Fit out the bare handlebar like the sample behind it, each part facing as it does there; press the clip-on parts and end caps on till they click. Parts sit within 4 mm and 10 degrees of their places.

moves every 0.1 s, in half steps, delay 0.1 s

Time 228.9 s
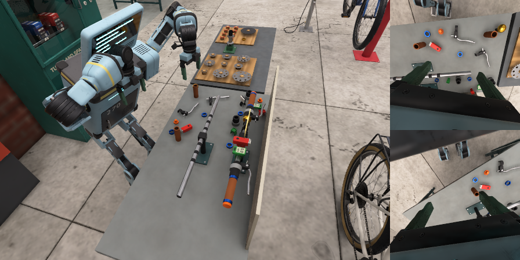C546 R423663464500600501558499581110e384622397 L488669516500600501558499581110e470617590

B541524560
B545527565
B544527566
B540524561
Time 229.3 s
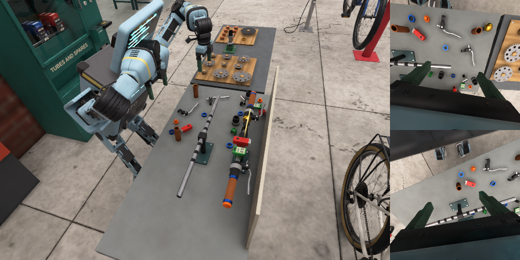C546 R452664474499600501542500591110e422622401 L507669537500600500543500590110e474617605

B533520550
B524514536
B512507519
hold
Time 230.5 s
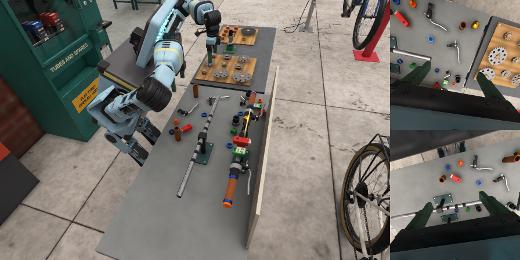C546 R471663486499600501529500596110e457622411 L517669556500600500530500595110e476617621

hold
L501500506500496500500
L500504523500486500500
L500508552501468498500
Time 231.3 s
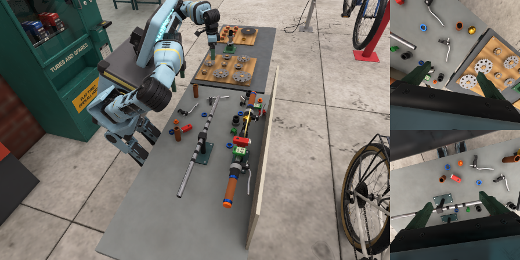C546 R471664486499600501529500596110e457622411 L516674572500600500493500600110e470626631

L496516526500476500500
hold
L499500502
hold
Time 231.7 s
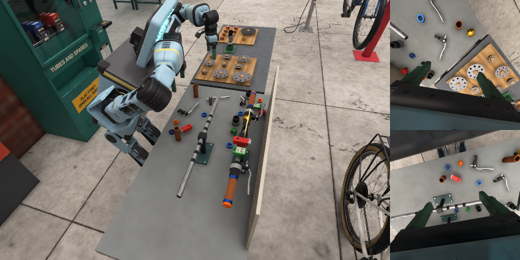C546 R471664486499600501529500596110e457622411 L515676577500600500478500598110e467632636

L500500500
R501500494 L507504497500496500500
R505502470501500498500 L526514493500480500500
R508506441 L547528485501462503500
R513514416503500495500 L565544479501444503500
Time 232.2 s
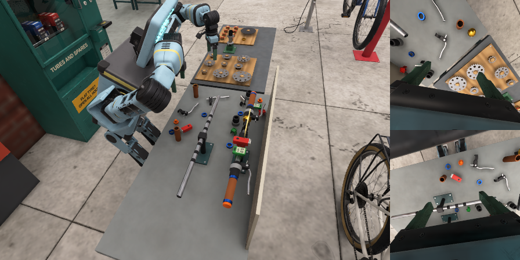C546 R472664483500600501530499596110e457623408 L518678576500600500472500596110e468631635

R516522399505500492500e451542408 L579556476502430501460
R516530395505500492500e440550403 L581562475503426502460
R516532395505500492500e438558411 L582564474503426502460
R516534395505500492500e432560420 L585564473503426499472
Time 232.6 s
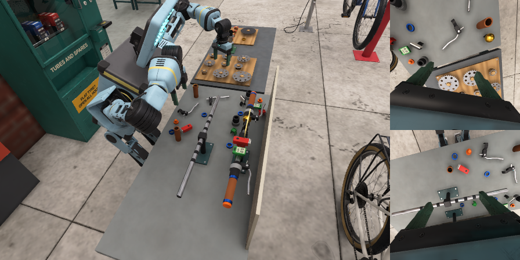C546 R475668463505600504529494595110e447632390 L533689572498600501431497573090e479623623

R516534395505500492500e425560427 L586562471504424498500
R516534395505500492500e422558437 L587564470502424497500e573530440
R515534396505500492500e420554447 L587566467499426497500e573558456
R517534397505500492500e421550457 L586566471498426496500e568568460
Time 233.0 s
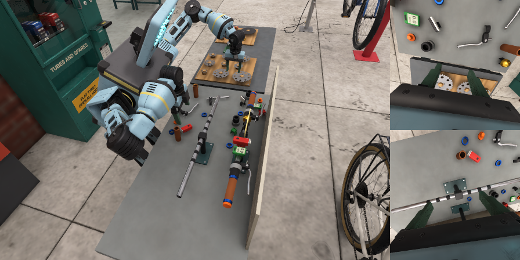C546 R478676440511599509529488595110e431645374 L551703566497600503403496525062e494624608

R518534400504500493500e424546467 L582566474499424494500e559568459
R515528412504500493500 L575566474499424494500e552568459
R511522429503500495500 L566566478498428496500e544570464
R509516449 L550564484498436496500e533564474
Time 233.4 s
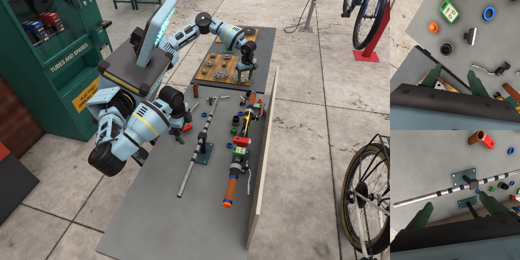C546 R481683419517598513528483594110e415655367 L569717560498600501405498470062e508638598

R506512468 L534556491498448496500e521548482
R502506485 L518542497499464497500e512524484
R500500496499502497500 L507526500498478499500e507514493
L501512498
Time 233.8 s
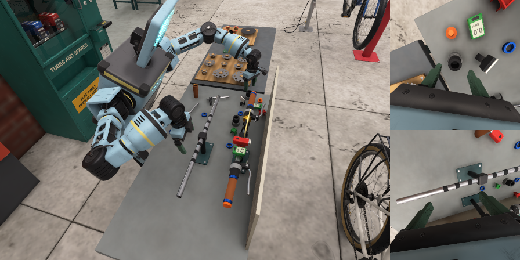C546 R482686411517598514528482594110e410658366 L576729557500600500423500436062e513649593

R499500502500500500500
hold
R500500500
L500506500
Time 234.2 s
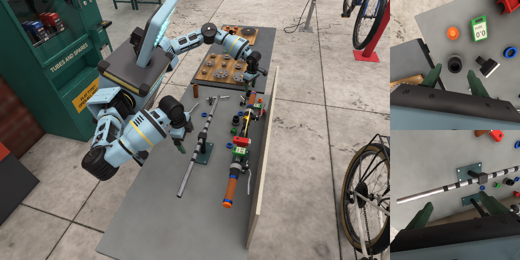C546 R482686411518597514528482594110e410658365 L577731557500600499426499433062e513650593

L499520502
L498536503
L499542502503500499500
L500540500
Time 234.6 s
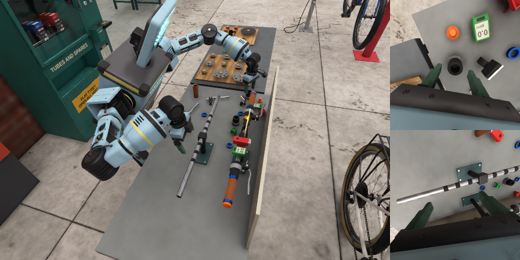C546 R482686410518597514528482594110e410658365 L576735557500600499426499433062e514651593

L499528497
L500518500
L500508500
hold
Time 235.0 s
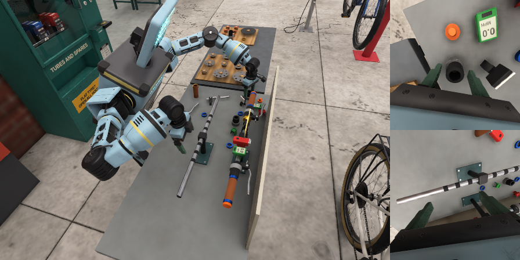C546 R482686410518597514528482594110e410658365 L576741557500600500426500433062e515654591

hold
L500500500500500500460
L500500500500500500460
L500500500500500500460
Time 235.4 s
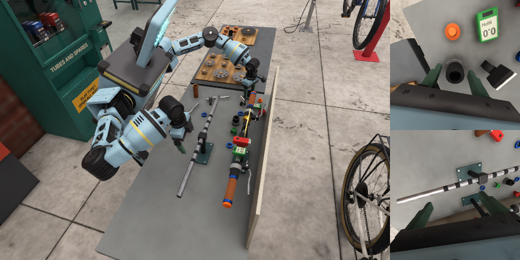C546 R482686410518597514528482594110e410658365 L576742557500600500426501433055e515655591

L500500500500500500460
L500500500500500500490
L500500500500500500490
L500500500500500500490
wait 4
L500484500
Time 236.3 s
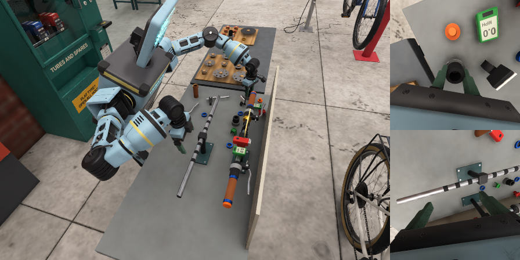C546 R482686410518597514528482594110e410658365 L576742557500600500426500433035e515655591

L498464499496498502500
L489438498479486508500
L476424497462474516500
L458426495451468526500
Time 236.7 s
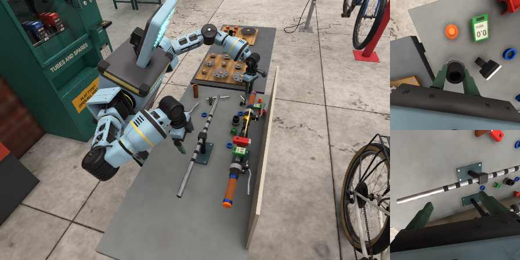C546 R482686410518597514528482594110e410658365 L575732557497599490431491428035e513652595

L442440494445468534500
L428454488446468541500
L417464481448468545500
L411472477451470547500e453538575
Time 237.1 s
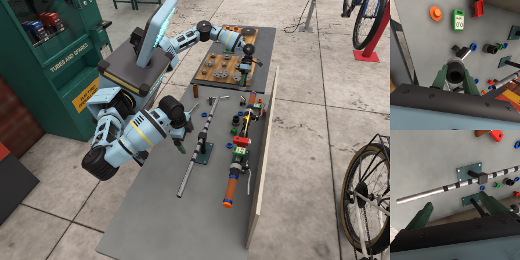C546 R482686411518597514528482594110e410658365 L561720555480585451458447426035e506653611

L410476474453470548500
L413482469452470550500
L418488465454472551500
L421492465454476554500
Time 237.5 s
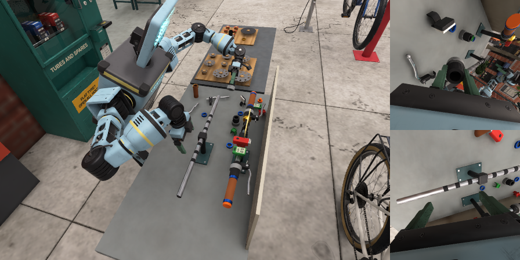C546 R482686411518597514528482594110e410658365 L543715549470552420498416446035e496661625

L425494462454478554500e474528526
L431496466459484547500e483514515
L440494472466490540500e494508506
L452492479476496530500e500502500
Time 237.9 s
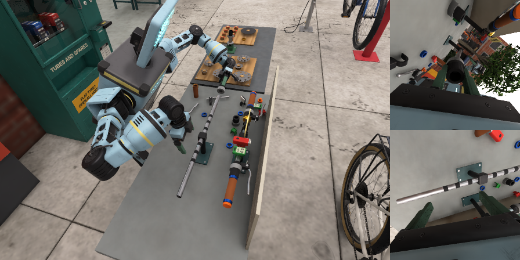C546 R482686410518597514528482594110e410658365 L527714541470513406537410476035e490667631

L465494488486500519500e500498500
L482496496492500509500e500496500
hold
hold
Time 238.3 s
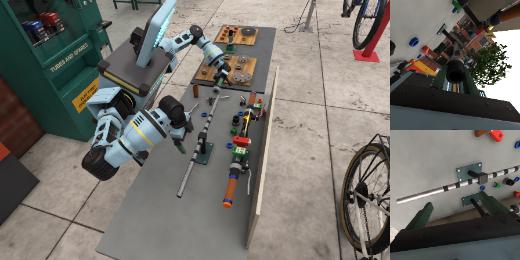C546 R482686410518597514528482594110e410658365 L521713539471500404548414485035e490667631

hold
L509506489
L519514477500502500500
L523516472
L521516473500502500500
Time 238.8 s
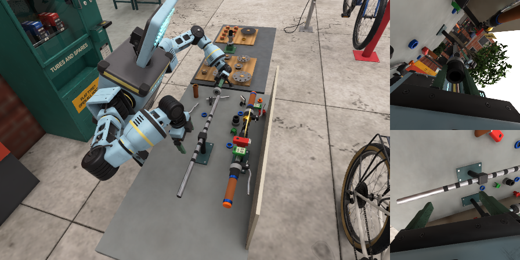C546 R482686411518597514528482594110e410658365 L523714537470500405548414485035e493667629

L511510479e528494470
L501502484
L496498488500500500500
L496500491
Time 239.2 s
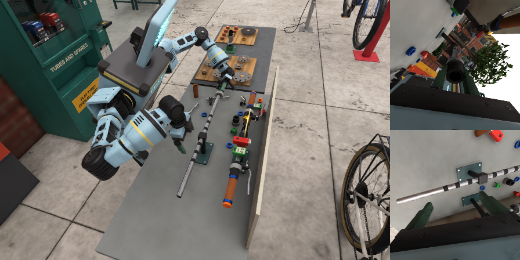C546 R482686410518597514528482594110e410657365 L525716532469500405548413484035e498666623

L497500489
L496500488
hold
hold
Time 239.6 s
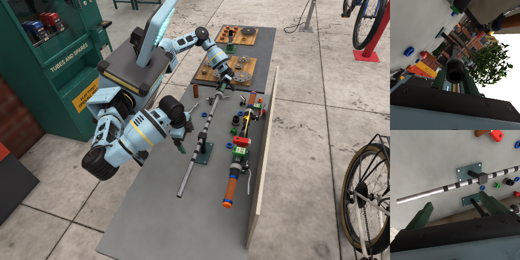C546 R482686411518597514528482594110e410658365 L525716530468500405548414484035e499666622

L500500500
hold
L499500497
L492500479
L486500458
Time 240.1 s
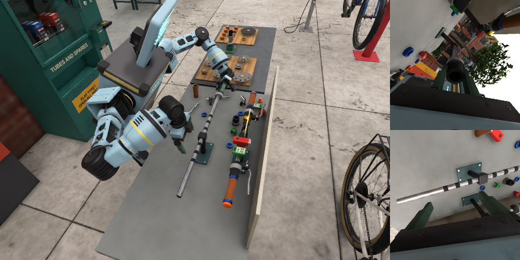C546 R482686411518597514528482594110e410658365 L524716529469500405548414484035e499666622

L484500450
L485500448
L484500450
L483500452
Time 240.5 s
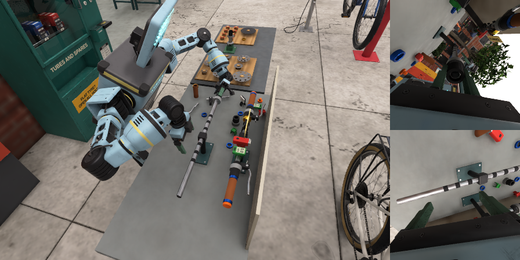C546 R482686410518597514528482594110e410658365 L521716518469500405548414484035e502666618

L487500461
L493500474e512496481
Re498502499 L497500489
hold
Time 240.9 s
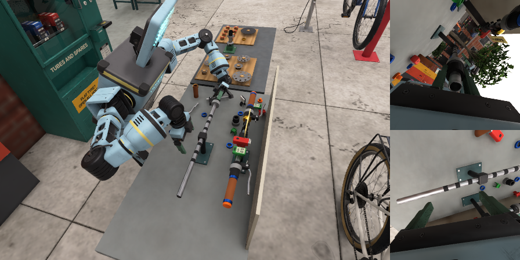C546 R482685410518597514528482594110e410657365 L518716511469500405548414484035e505667614

L500500500
hold
L500500500500500500517
hold
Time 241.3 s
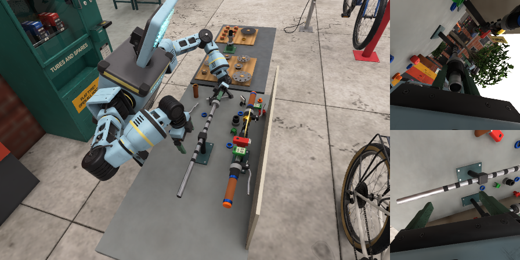C546 R482686410518597514528482594110e410658365 L518716510469500405548414484036e505667614

hold
hold
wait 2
L489492507
L476484516
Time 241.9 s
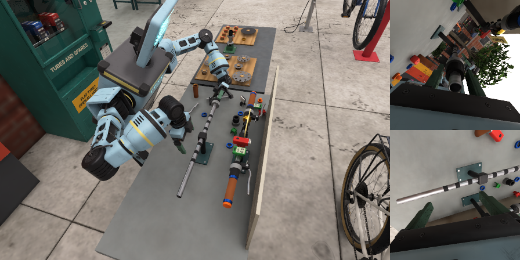C546 R482686410518597514528482594110e410658365 L518716511469500405548414484052e505667614

L466472528502500497500
L465462542505498492500
L478456557517496480500e428468578
Re497496501 L496454566527494468500e406476585
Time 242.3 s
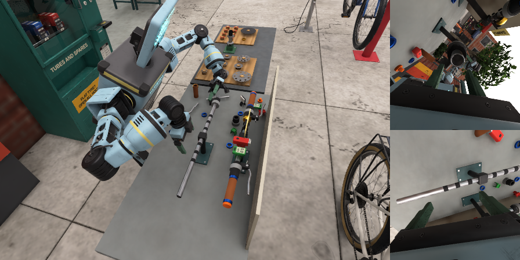C546 R482686410518597514528482594110e410658365 L511709518470505405544412482052e499663623

L515452566534494460500e410488571
Re503506499 L527454562538496458500e426496550
L539446558540498454500e443488535
L544444558544498452500e461490521
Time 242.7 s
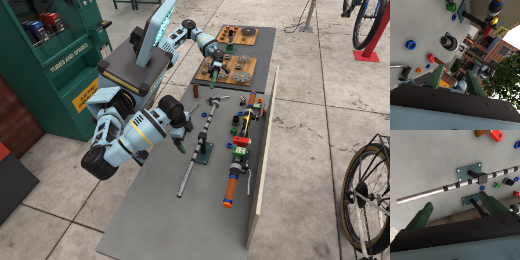C546 R482686411518597514528482594110e410657365 L515699532480536409518410460052e480659638

L545440556542498456500e474484512
L537448554538500462500
L526458545529502473500
L515470533518502483500
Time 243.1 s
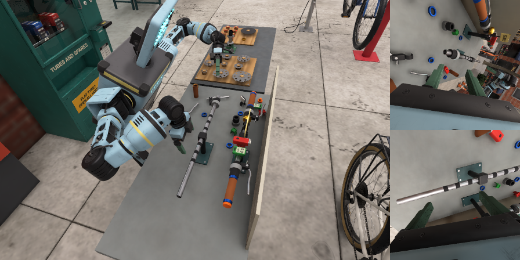C546 R482686410518597514528482594110e410658365 L524687543496564423492423436052e473657641

L507484519510502492500
L502494508
hold
L500500500
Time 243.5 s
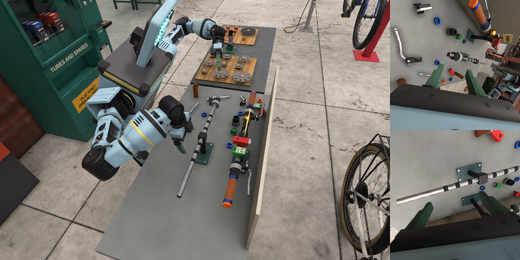C546 R482686410518597514528482594110e410658365 L525684547499569428487428432052e473655642

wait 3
L499500502
L500500504502498501500
L499500506
L497500508501498503500
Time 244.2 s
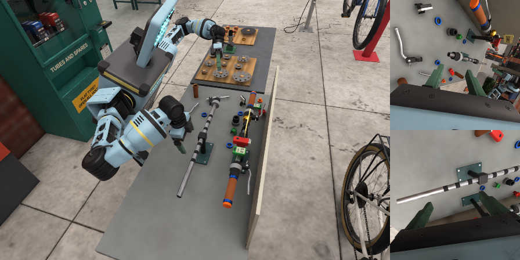C546 R482686410518597514528482594110e410658365 L525684547499569428488428431052e472656642

L497502508501498503500
L496502510501496503500e491498504
L495502511502496504500e491496504
L495500511502496504500
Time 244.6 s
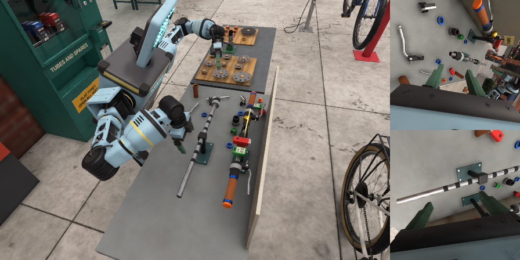C546 R482686410518597514528482594110e410658365 L524684549499570428491429431052e471657643

L495504511502496504500
L494502513502496504500e493508503
L493502515503496507500e492508505
L492502514503496507500e492510505
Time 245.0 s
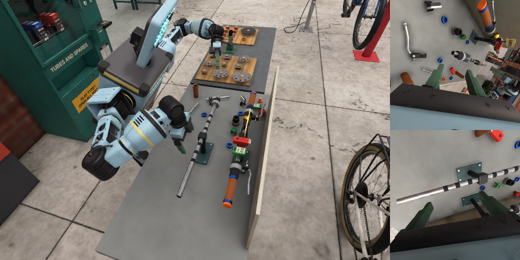C546 R482686410518597514528482594110e410658365 L523684552499571430496430429052e469658644

L493506512501496506500e490510505
L491506511501496506500e490510505
L491504511502496508500
L490504508502496508500
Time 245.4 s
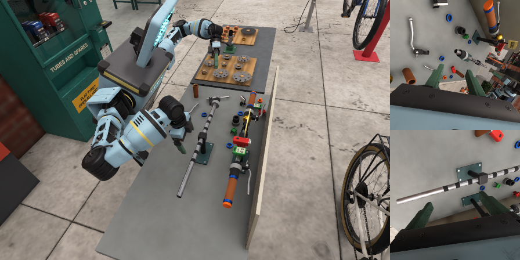C546 R482686410518597514528482594110e410658365 L521685555498572431501431428052e467661645

L490506508503496507500
L489506507503496507500
L488506504502496508500
L487506501504498509500
